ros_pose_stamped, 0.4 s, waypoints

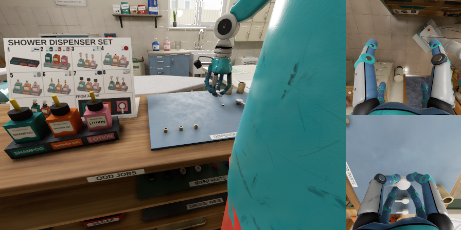R 249 -600 82, 0 0 -100, -4 -100 0, 24, tips 0 -18 123, 18 0 122, 0 20 123, -20 0 123. L 435 285 323, 0 0 -100, 0 -100 0, 126, tips 0 73 123, 73 0 123, 0 -73 123, -73 0 123. Base. Head -58 31. Camera 123 -76 280, 45 -73 -52, -85 -53 0
right_pose: {position: {x: 0.2494, y: -0.6002, z: 0.0822}, orientation: {x: 1.000, y: -0.018, z: 0.001, w: 0.000}}
right_gripper: {position: 0.0245}
right_thumb: {thumb_x: 0.0000, thumb_y: -0.0178, thumb_z: 0.1227}
right_index: {index_x: 0.0176, index_y: 0.0000, index_z: 0.1225}
right_middle: {middle_x: 0.0000, middle_y: 0.0201, middle_z: 0.1227}
right_ring: {ring_x: -0.0204, ring_y: 0.0000, ring_z: 0.1228}
left_pose: {position: {x: 0.4355, y: 0.2853, z: 0.3230}, orientation: {x: -1.000, y: 0.000, z: 0.001, w: 0.000}}
left_gripper: {position: 0.1261}
left_thumb: {thumb_x: 0.0000, thumb_y: 0.0727, thumb_z: 0.1231}
left_index: {index_x: 0.0728, index_y: 0.0000, index_z: 0.1231}
left_middle: {middle_x: 0.0000, middle_y: -0.0728, middle_z: 0.1231}
left_ring: {ring_x: -0.0728, ring_y: 0.0000, ring_z: 0.1231}
base: {forward: 0.0000, left: 0.0000, turn_left: 0.000}
head: {pan: -1.013, tilt: 0.541}

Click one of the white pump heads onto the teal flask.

right_pose: {position: {x: 0.3323, y: -0.4896, z: 0.1187}, orientation: {x: 1.000, y: -0.008, z: 0.000, w: 0.001}}
right_gripper: {position: 0.0096}
right_thumb: {thumb_x: 0.0000, thumb_y: -0.0067, thumb_z: 0.1173}
right_index: {index_x: 0.0025, index_y: 0.0000, index_z: 0.1145}
right_middle: {middle_x: 0.0000, middle_y: 0.0048, middle_z: 0.1154}
right_ring: {ring_x: -0.0043, ring_y: 0.0000, ring_z: 0.1153}
left_pose: {position: {x: 0.4356, y: 0.2851, z: 0.3230}, orientation: {x: -1.000, y: 0.000, z: 0.001, w: 0.000}}
base: {forward: 0.0000, left: -0.0001, turn_left: 0.000}
